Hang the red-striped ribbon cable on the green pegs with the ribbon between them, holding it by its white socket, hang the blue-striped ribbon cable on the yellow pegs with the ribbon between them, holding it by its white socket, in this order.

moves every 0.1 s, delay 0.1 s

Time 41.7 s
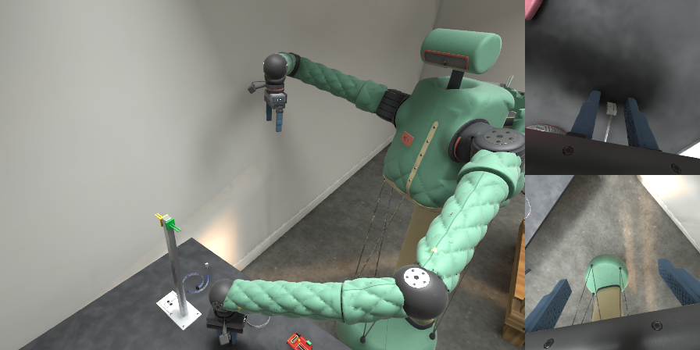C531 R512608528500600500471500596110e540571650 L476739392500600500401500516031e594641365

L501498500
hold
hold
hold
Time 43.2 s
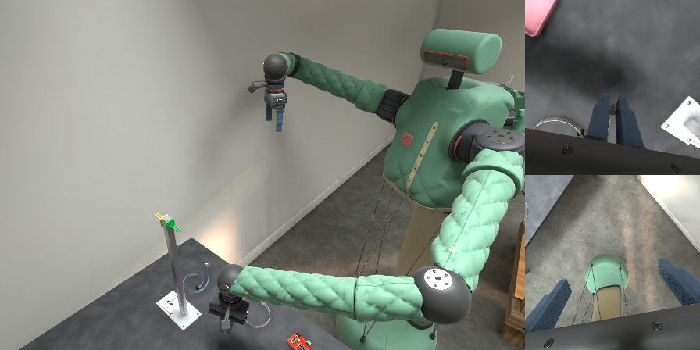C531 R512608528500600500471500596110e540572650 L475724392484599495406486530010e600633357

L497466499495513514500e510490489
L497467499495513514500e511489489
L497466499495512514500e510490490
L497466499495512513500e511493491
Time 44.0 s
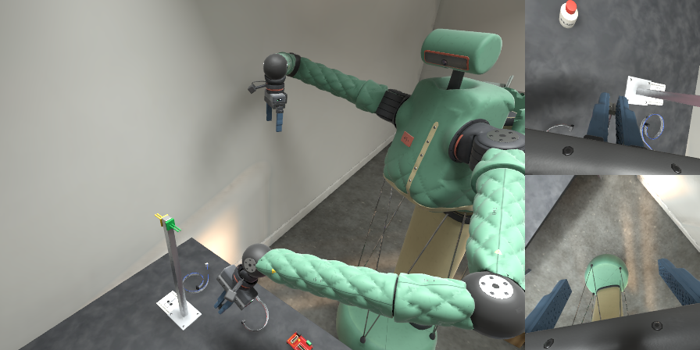C531 R512608528500600500471500596110e540572650 L471694391443582495437460567010e617622342

L496466501495512514500e507495495
L496466502495513514500
L495466502495513513500
L494465503495513514500
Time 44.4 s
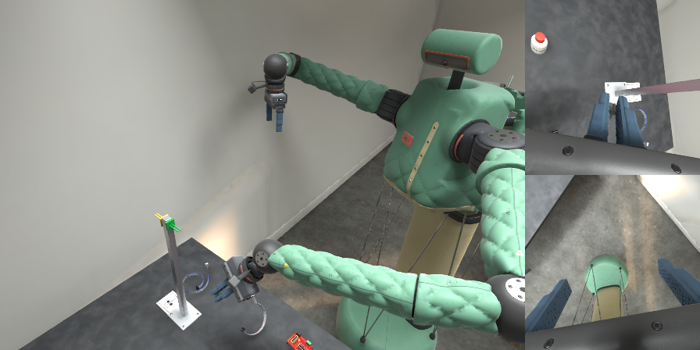C531 R512608528500600500471500596110e540572650 L469681391428569501459456580010e623619338

L493465503495513514500
L493466504495513514500e503496498
L492466505495513514500e501495499
L492467504496512514500e498493500
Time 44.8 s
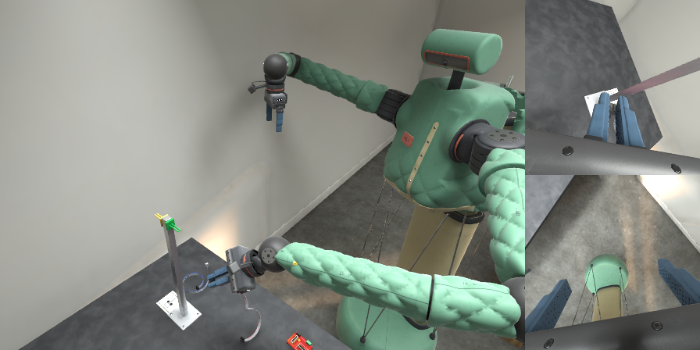C531 R512608527500600500471500596110e540572650 L465667393417554511484456588010e627617336

L492468505496512514500
L491467506495513514500
L491467506495513514500
L490467506495513514500
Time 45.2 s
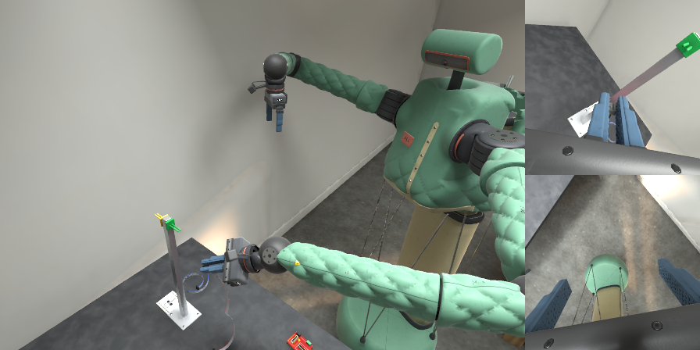C531 R512608527500600500471500596110e540572650 L461654394411538524508462592010e628612335

L490468507495513514500
L490468508495513514500
L491469507495512514500
L492469507495512513500
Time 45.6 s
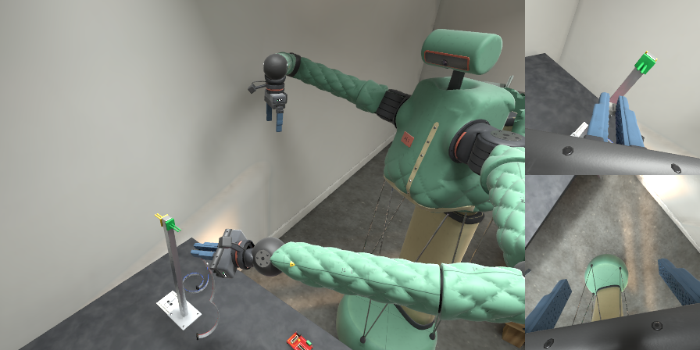C531 R512608527500600500471500596110e540572650 L456641396410522538532473591010e624599337

L492474508495513513500
L492480509495513514500e475484515
L492491511495513513500e473504515
L492498511495512513500e474511515
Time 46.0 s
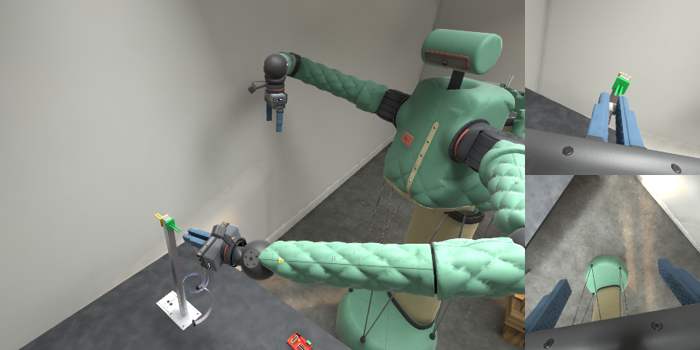C531 R512607528500600500471500596110e540571650 L453632399416509553552488585010e617591341

L494502509496510511500e474511515
L497502507498507508500e478509513
L499500504499504505500
hold
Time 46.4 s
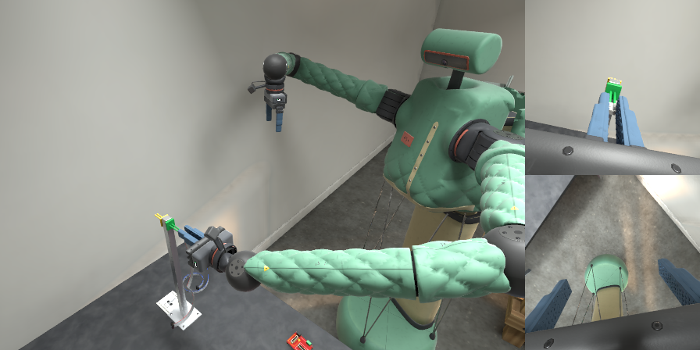C531 R512608527500600500471500596110e540571650 L450633403423500563563499577010e612593343

L502498501
hold
hold
hold
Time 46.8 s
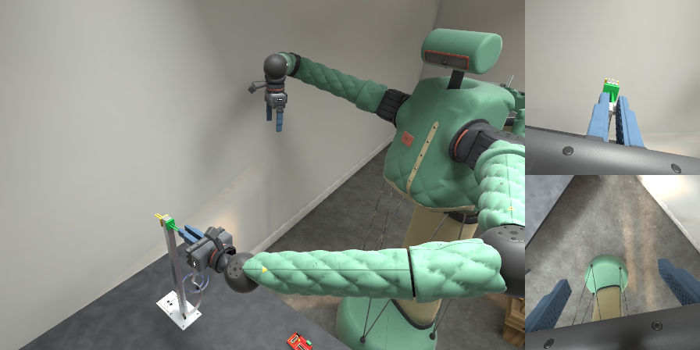C531 R512607528500600500471500596110e540571650 L450633403423500564564500577010e612594343

hold
hold
hold
hold
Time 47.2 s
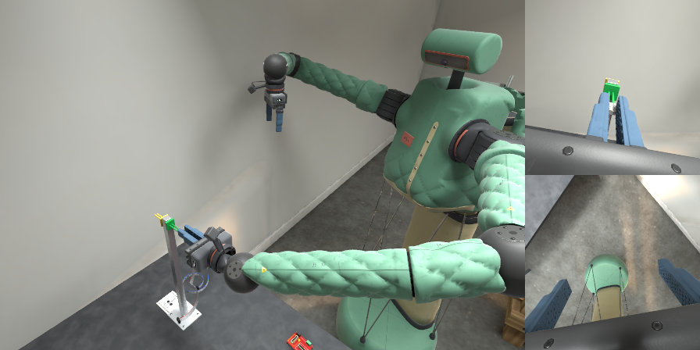C531 R512608528500600500471500596110e540571650 L450633403423500564564500577010e612594343

L498498503
L494498505
L491499508500499499500
L490499509
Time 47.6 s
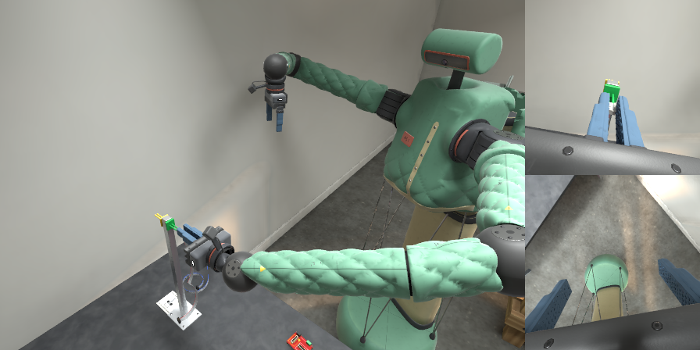C531 R512607528500600500471500596110e540571650 L448633404423500564564500577010e609594345

L490498510
L491498509
L494499507
L498501505
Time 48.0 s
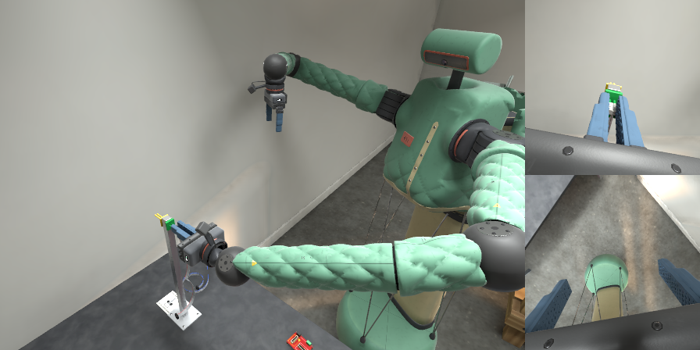C531 R512608528500600500471500596110e540571650 L443633408423500563563500577010e605594348

L500500502
hold
hold
hold
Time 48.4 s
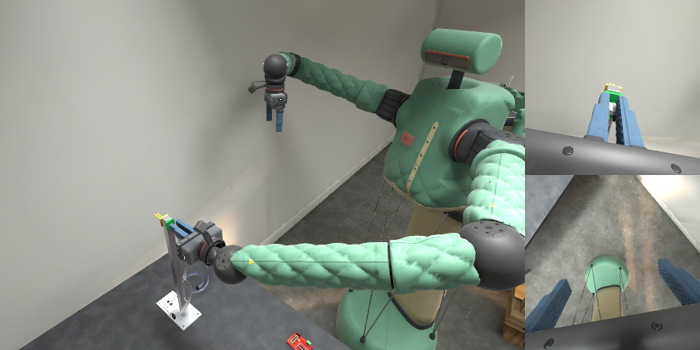C531 R512608528500600500471500596110e540571650 L442633409423500563563500577010e605595348

hold
R501499500500500500486 L502499500500500500514
hold
hold
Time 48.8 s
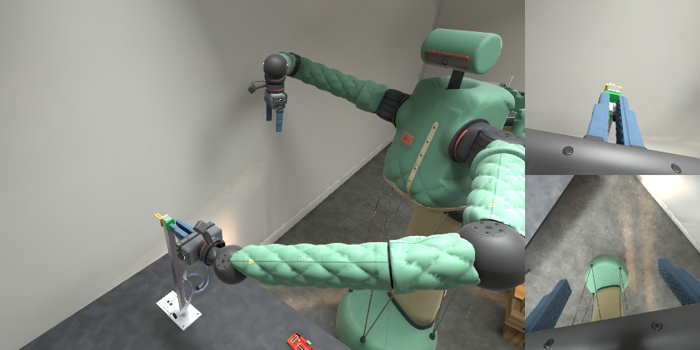C531 R512608528500600500471500596110e540571650 L443633409423500563563500577010e605595348

R502498500 L501499500
hold
hold
R500501499500501500460 L503495500
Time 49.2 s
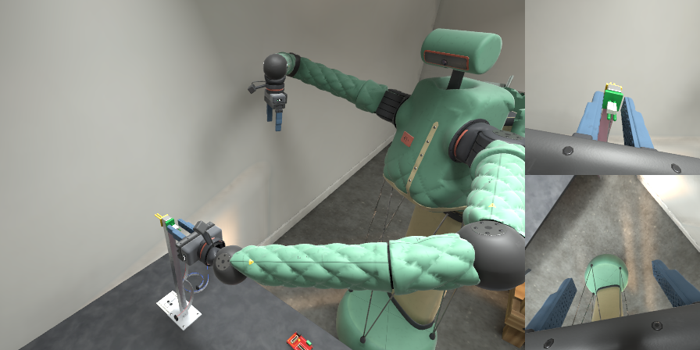C531 R512608528500600500471500596096e540571650 L442634408423500563563500577024e605595348

R497506497499503499460 L505491498
R492514493498506497460 L508485495
R487523489497508496474 L511481492
R482531485497511495500 L518481487
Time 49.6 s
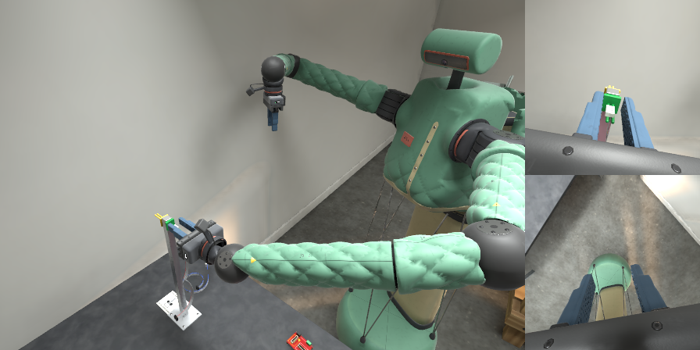C531 R510611526502600499475502597036e539573649 L444631407422500563563500578024e607593347

R477538481496514493500 L526485481
R476540479496515493500e483521479 L533488477e521491488
R475542479495516493500e484521479 L538490472e526491486
R475542479495516493500e484523479 L541488470e528491486
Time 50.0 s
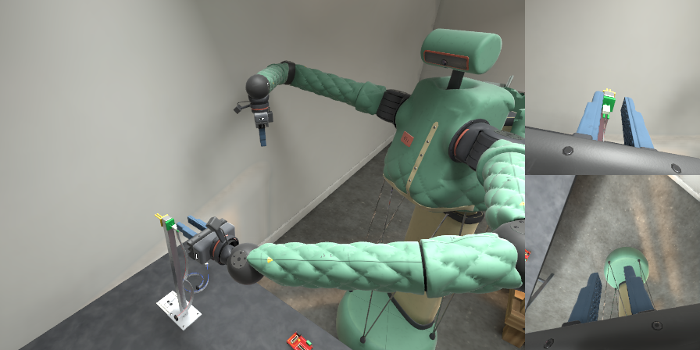C531 R501626519511599493494508600030e534581643 L453625400422501563563500578024e617589341

R474542479495516493500e484525477 L541489470
R474542479495516493500 L541489471
R473544479495516493500 L542489470
R473543479495516493500 L540490471
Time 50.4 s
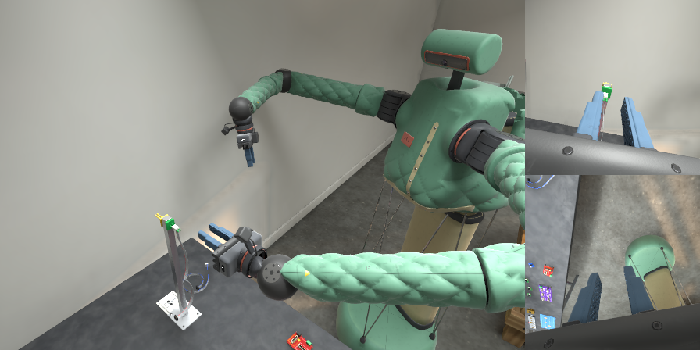C531 R488646508520596481522514597030e527592634 L472621386422500563563500578024e639584331

R473541480495516493500 L538490472
R473542480495516493500e487526473 L535489475
R473542480495516493500 L531491480e518494496
R472542479494517493500 L524492485e511495498
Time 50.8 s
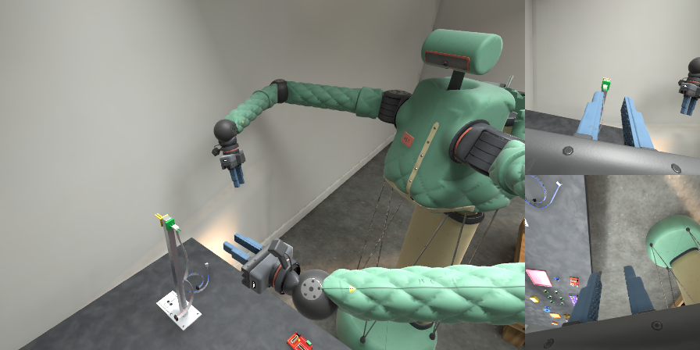C531 R477665499525592471544516588030e523602626 L487617374422500563563500578024e655582327

R472542479494517493500 L517494490
R472542479495516493500 L510497495
R472541479495516493500
R472541478495516493500
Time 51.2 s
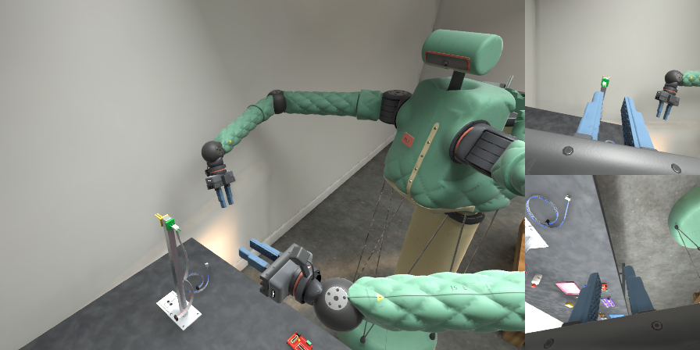C531 R465683490527587458565515574030e520615616 L494616370422500563563500578024e660582326

R471542479495517493500
R472541478495517493500
R473541480495517493500
R477542482494517493500e500535462
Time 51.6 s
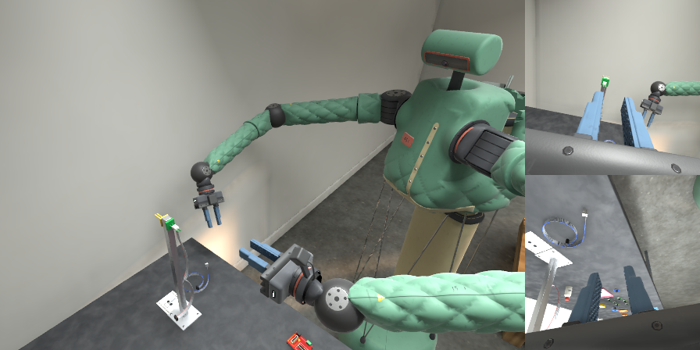C531 R453701480525581447582511556030e519629604 L494616370423500563563500577024e660581326

R482544486494518493500
R488542491495517493500
R494539496496516493500
R498530499496513495500
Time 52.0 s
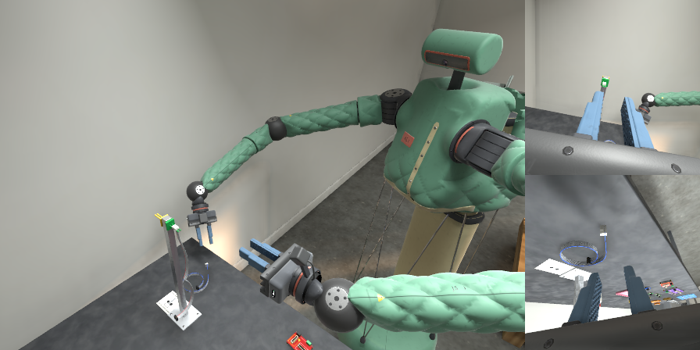C531 R446719474520574436594504534030e521641597 L494616370423500563563500577024e660581326

R500521501497509497500
R500511501498505498500
R500504501499503499500
hold
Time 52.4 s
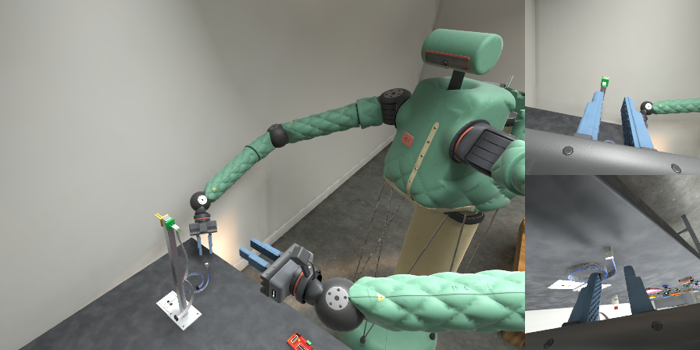C531 R445728474516571431597500523030e523646597 L494616370423500563563500577024e660581326

R501498501
hold
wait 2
R501496502 L501498502
L501497503
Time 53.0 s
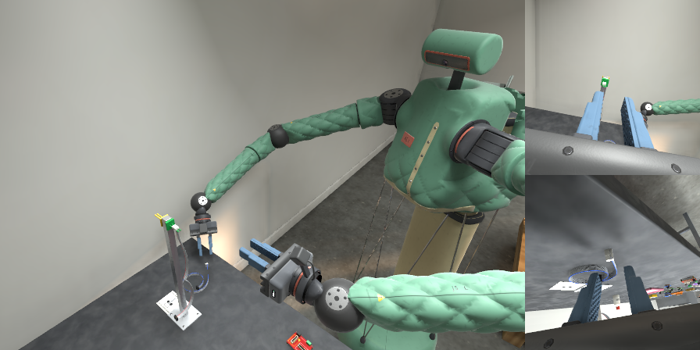C531 R445728474516571431598500522030e523646597 L494616370423500563563500577024e660581326

R501497502
hold
hold
R501504499
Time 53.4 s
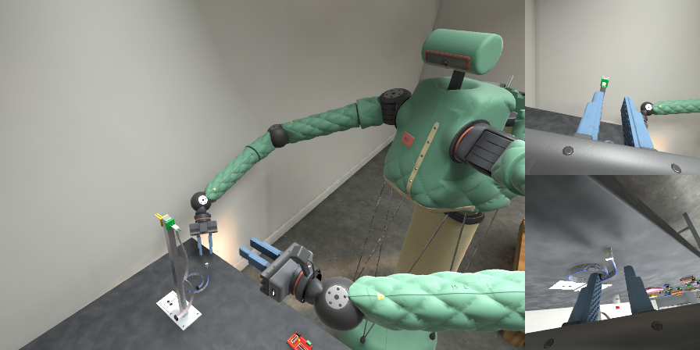C531 R445728474516571431598500522030e523646597 L494615370423500563563500577024e660581326

R501511496
R502516493
R501517493
R501516495 L501498501
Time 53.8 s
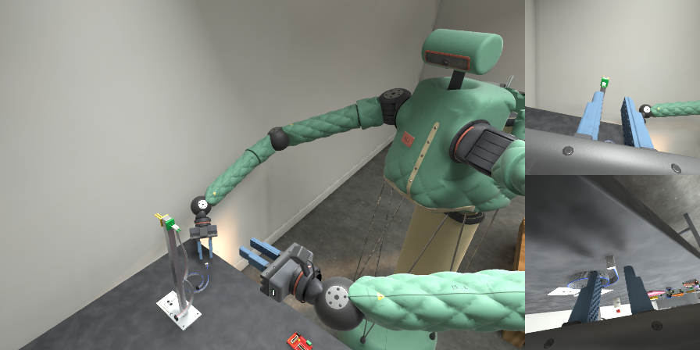C531 R445734472516571431597500522030e523650593 L493615370423500563563500577024e660581326

R502512498
R502505500
hold
hold
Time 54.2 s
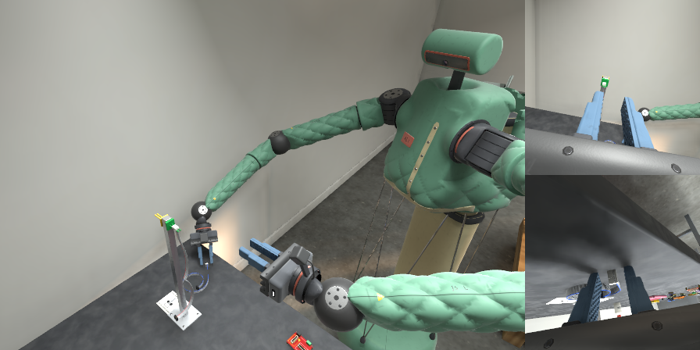C531 R446738471516571431598500522030e524652591 L493615370423500563563500577024e660581326

R501498501499500500470 L501498502
hold
R501498501500500500500
hold
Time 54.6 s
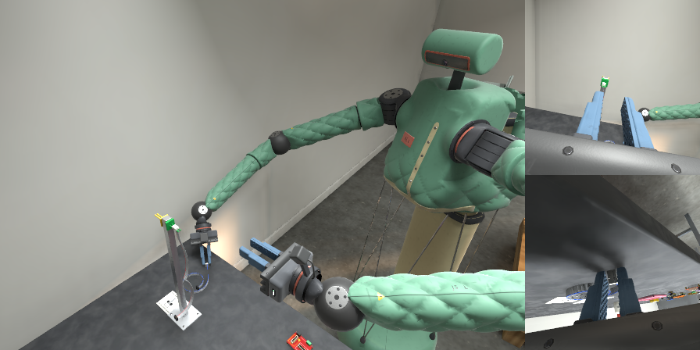C531 R446737471516570431598500522010e524652591 L493615370423500563563500577024e660581326

hold
hold
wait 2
R500492501500500501500
R500485501501500501500
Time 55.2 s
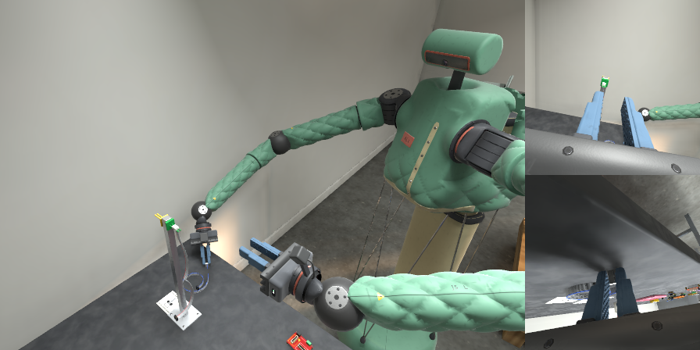C531 R446737471516571431598500522010e524651591 L493615370423500563563500577024e660581326

R499476500503499503500
R498469499506498505500
R496461498509497507500e486465488
R493454497512497509500
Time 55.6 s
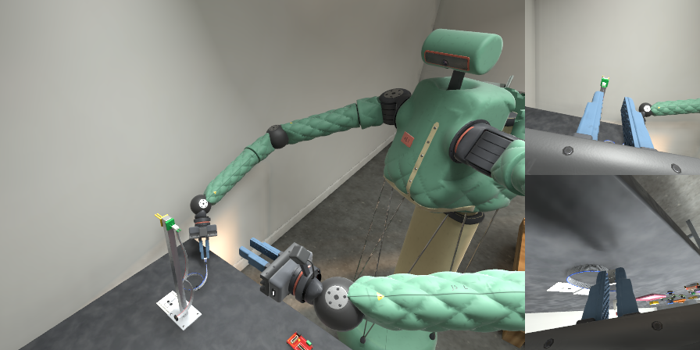C531 R444725470512577437597505525010e520640594 L493615370423500563563500577024e660581326

R491450496514496510500
R491449496515496511500
R491445496516496511500 L501498501
R491446497515496511500
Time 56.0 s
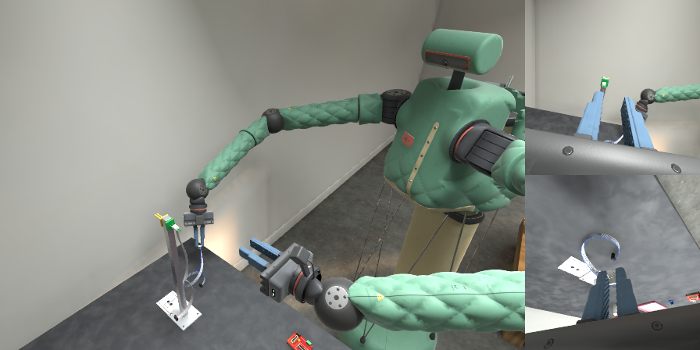C531 R441705468502589454594514532010e515618590 L493616370423500563563500577024e660581326

R491445496515495511500
R491447494515496511500
R490447491515496511500e497458460 L501498502e488502502
R490450488515496511500
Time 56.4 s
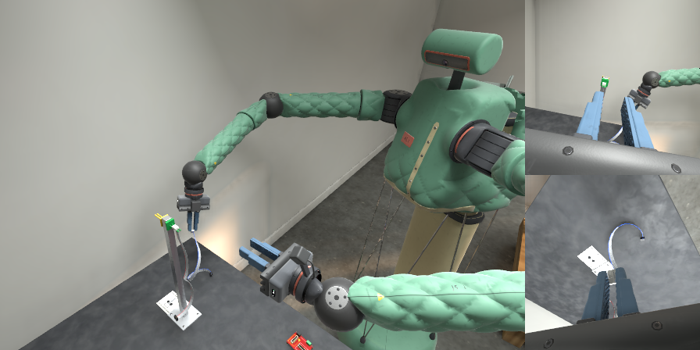C531 R436683465489596474589521541010e513598582 L493615370423500563563500577024e660581326

R489452484515496512500
R488454481515496512500
R487456477515496511500
R486455472515496511500
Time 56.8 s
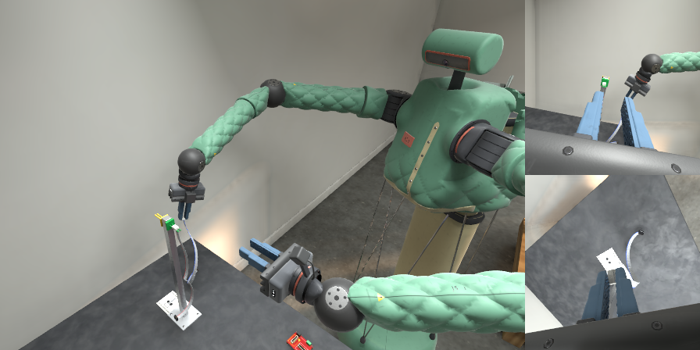C531 R431664457474596494582525551010e514582565 L493616370423500563563500577024e660581326

R486458471515496512500
R486459469515496512500
R486459468515496512500
R486458468515496512500
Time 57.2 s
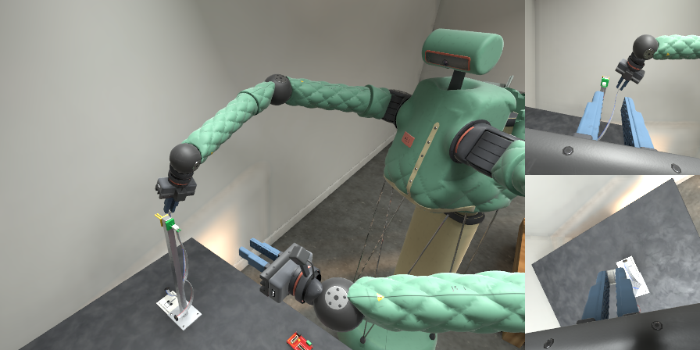C531 R424648443459590512575526561010e520574541 L493616370423500563563500577024e660581326

R487460469514496511500
R489464471514496511500
R495475477514496511500
R502484481513496511500
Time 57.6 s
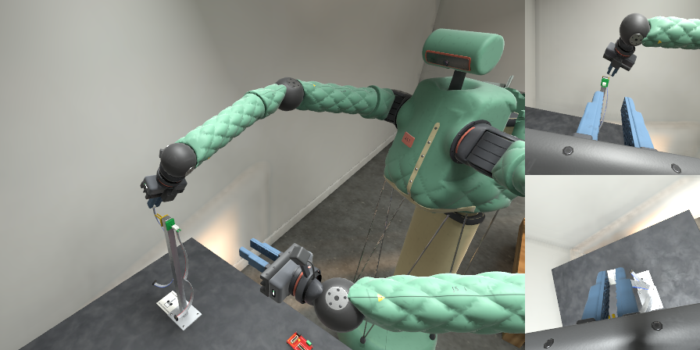C531 R419633431445579527567523570010e528573518 L493616370423500563563500577024e660581326

R507494488511496509500
R508500494508497507500
R506502498
hold
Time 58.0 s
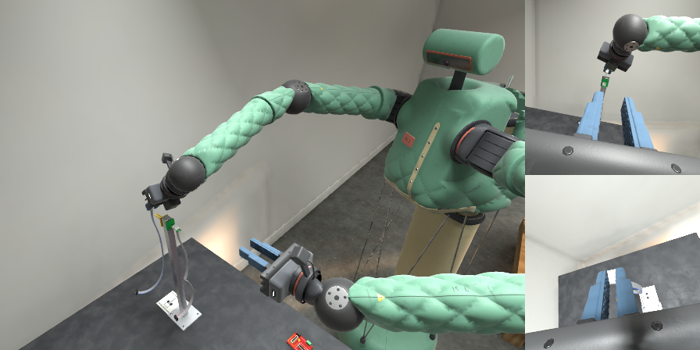C531 R421633426436569533562521575010e531573512 L494615370423500563563500577024e660581326

R502500502500500500500
hold
hold
hold
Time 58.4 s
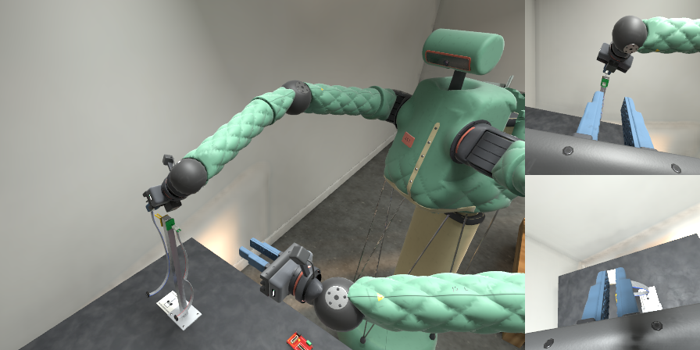C531 R421633426436569533562521576010e531573512 L493616370423500563563500577024e660581326

R505499500
R509500498501500500500
R512499495
R512499494
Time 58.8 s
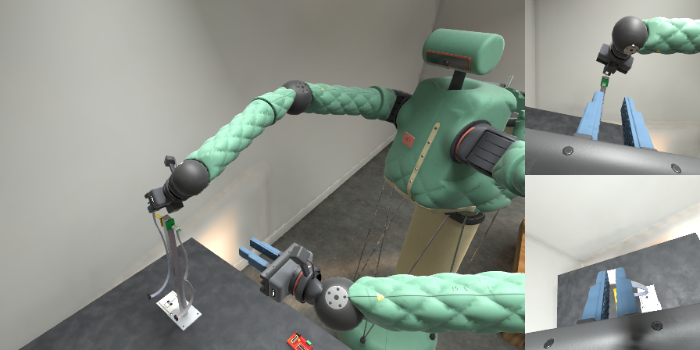C531 R424633425436569534562520576010e532572511 L493615370423500563563500577024e660581326

R511498493 L502498501
R511499494
R509500496
R505501499
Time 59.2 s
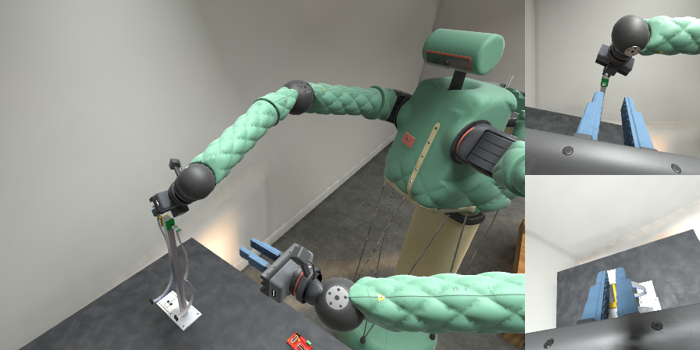C531 R428634421436569534562520576010e533572509 L494615370423500563563500577024e660581326

hold
R502499502 L500498502
hold
hold
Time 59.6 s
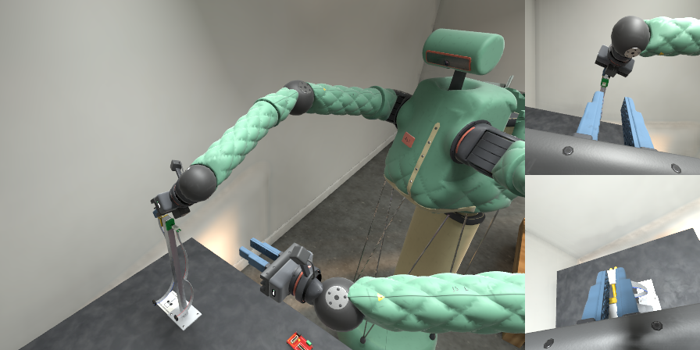C531 R428634421436569534562520576010e533572509 L493615370423500563563500577024e660581326

R502499502500500500514
hold
hold
hold
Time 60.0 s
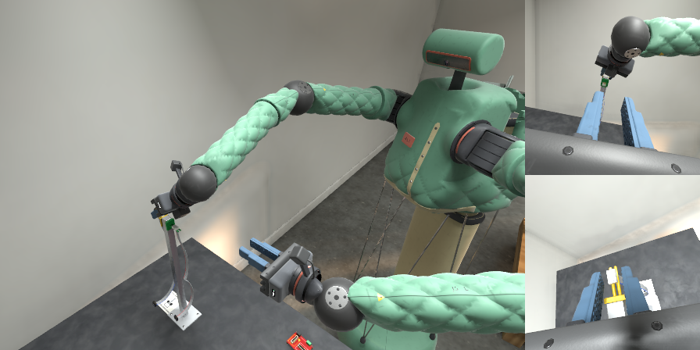C531 R428634421436569534562520576024e533572509 L493615370423500563563500577024e660581326

R501497502
R501493502
R502487503
R503479503
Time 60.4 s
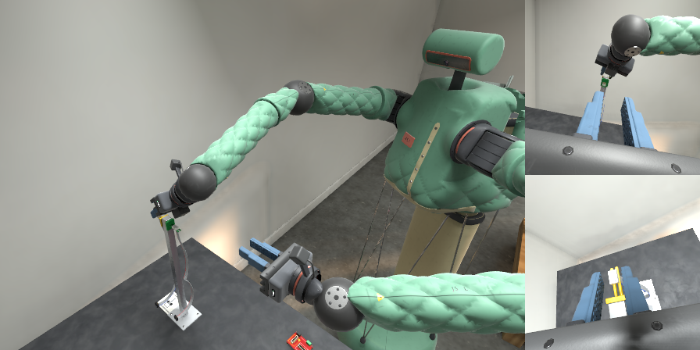C531 R428633421436569534562520576024e533572509 L493616370423500563563500577024e660581326

R504472504
R509469508
R516470514
R523472520
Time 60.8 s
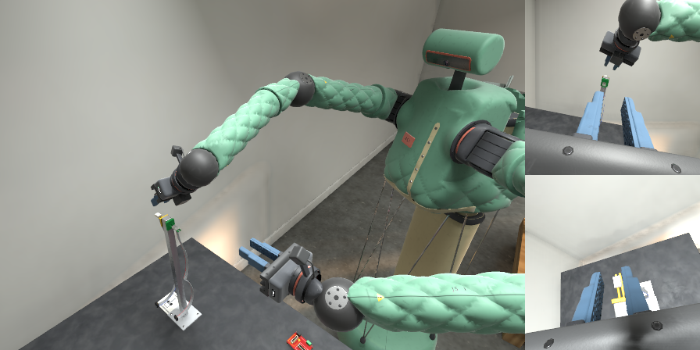C531 R432621423436569534562520576024e533562515 L493616370423500563563500577024e660581326

R527475522
R526478520
R522482516
R517487512
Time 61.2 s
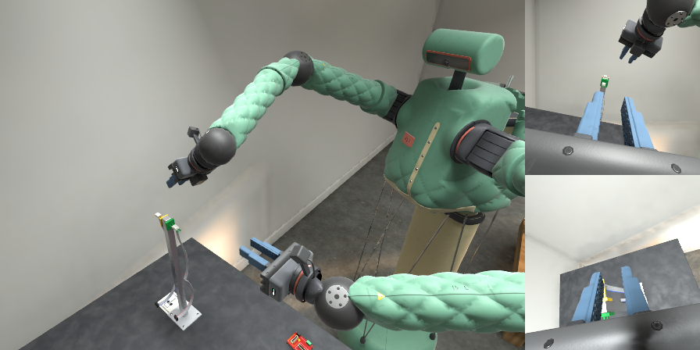C531 R442612431435568534562521576024e532549526 L494615370423500563563500577024e660581326

R511492508 L501499500
R505496505
hold
hold
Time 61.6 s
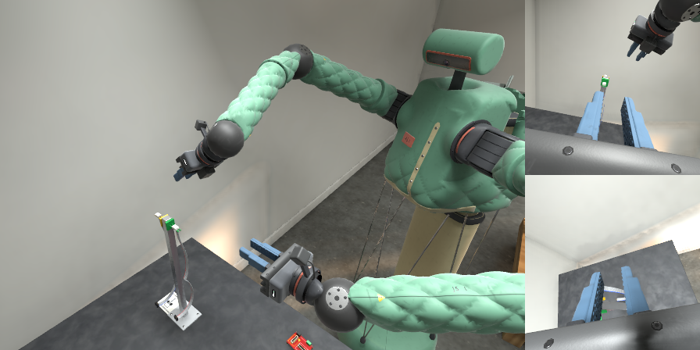C531 R444610433436569534562520576024e533547529 L494616370423500563563500577024e660581326

hold
R502498503
hold
L501498502
hold
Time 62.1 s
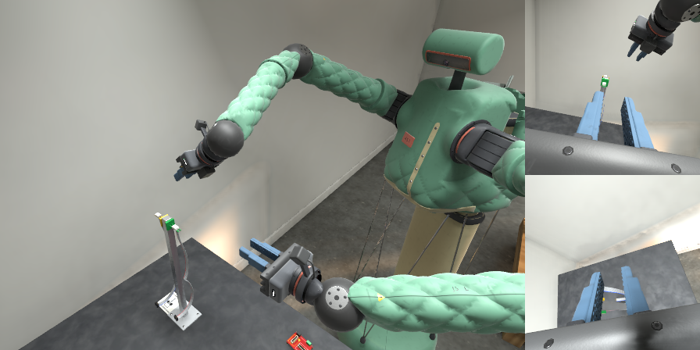C531 R444610433436569534562520576024e532546530 L494615370423500563563500577024e660581326

hold
hold
hold
hold
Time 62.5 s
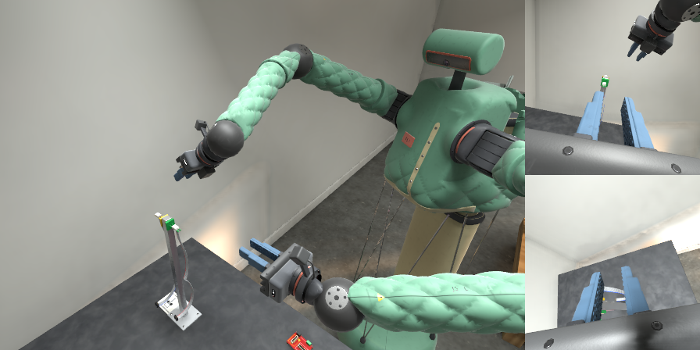C531 R444610433436569534562520576024e533546529 L493616370423500563563500577024e660581326

hold
R501498502
hold
hold
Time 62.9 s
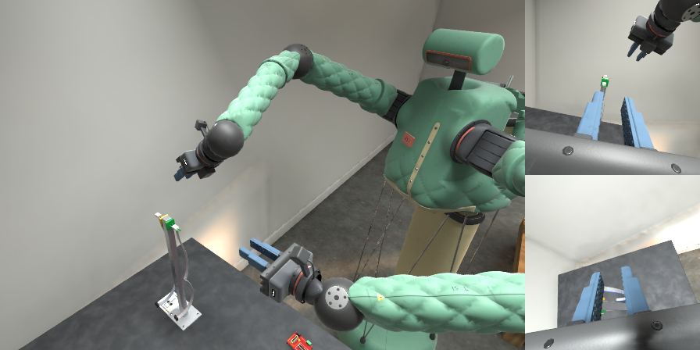C531 R444610433436569534562520576024e532546529 L493616370423500563563500577024e660581326

done
